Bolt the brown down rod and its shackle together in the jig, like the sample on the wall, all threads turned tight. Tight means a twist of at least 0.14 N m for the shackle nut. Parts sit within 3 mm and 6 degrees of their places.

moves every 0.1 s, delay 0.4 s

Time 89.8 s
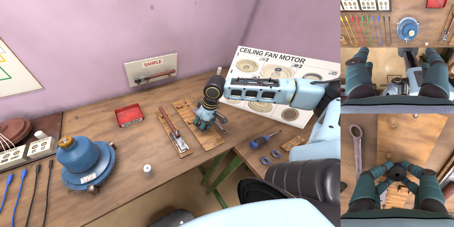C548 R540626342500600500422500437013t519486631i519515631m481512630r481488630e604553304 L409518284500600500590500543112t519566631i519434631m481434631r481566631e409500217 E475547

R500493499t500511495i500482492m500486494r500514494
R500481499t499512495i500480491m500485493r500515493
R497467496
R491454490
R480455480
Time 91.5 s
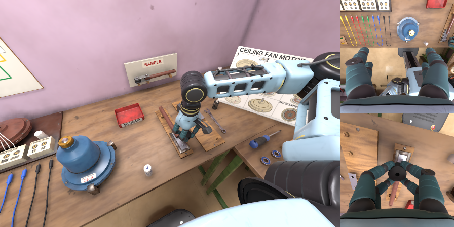C548 R516611319501600500422501438010t519487630i519514631m481511630r481489630e592544314 L410518284500600500590500543112t519566631i519434631m481434631r481566631e409500217 E475547

hold
hold
hold
hold
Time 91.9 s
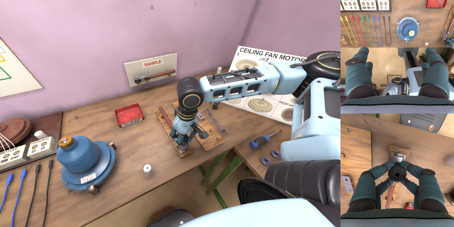C548 R514613317500600500422500438010t519487630i519514631m481511630r481489630e590545315 L410518284500600500590500543112t519566631i519434631m481434631r481566631e409500217 E475547

R500501499i500479490
R500503499
R500505499
R500506500
R500507500
R500507499
R500508499
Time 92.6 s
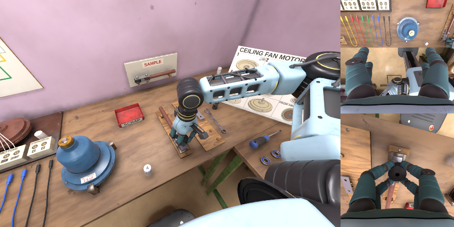C548 R514614317500600500422500438010t519487630i519514631m481511630r481489630e590545315 L409518284500600500590500543112t519566631i519434631m481434631r481566631e409500217 E475547

R500499499
hold
hold
hold
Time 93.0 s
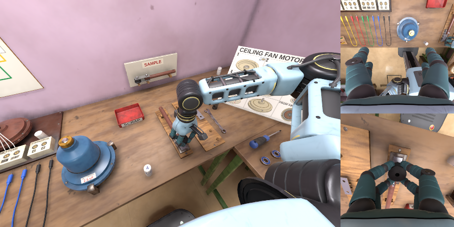C548 R514615318500600500422500438010t519487630i519513630m481511630r481489629e589545315 L410518284500600500590500543112t519566631i519434631m481434631r481566631e409500217 E475547

hold
hold
R501497499
R501495499
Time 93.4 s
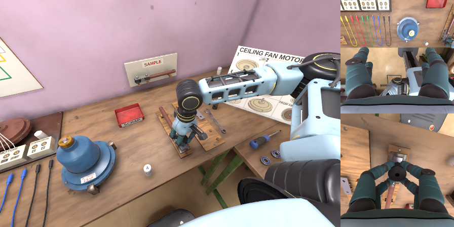C548 R514615318500600500422500438010t519487630i519513630m481511629r481489629e589545315 L409518284500600500590500543112t519566631i519434631m481434631r481566631e409500217 E475547

hold
R500496499
hold
hold
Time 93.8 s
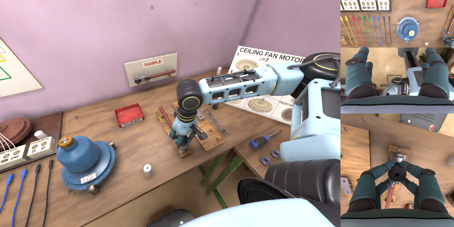C548 R514615318500600500422500438010t519487630i519513630m481511629r481489629e589545315 L410518284500600500590500543112t519566631i519434631m481434631r481566631e409500217 E475547

Ri501479490m501486494r501514494
hold
hold
hold
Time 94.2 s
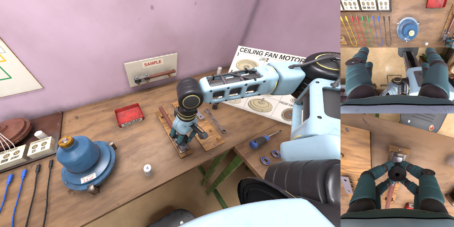C548 R514614318500600500422500438010t519487630i519513630m481511629r481489629e590545315 L409518284500600500590500543112t519566631i519434631m481434631r481566631e409500217 E475547

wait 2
R500500499
R501501498
R501503498
R501505498
R500507499
R500507499
R500507499
R500507499
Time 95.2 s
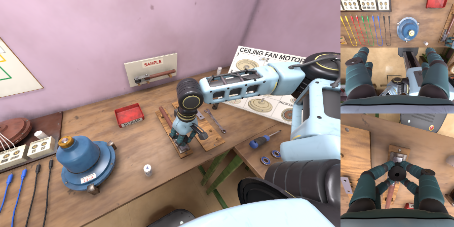C548 R514614317500600500422500438010t519487630i519513630m481511630r481489630e590545315 L409518284500600500590500543112t519566631i519434631m481434631r481566631e409500217 E475547

R500508499
R501508499
R501508499
R501507499
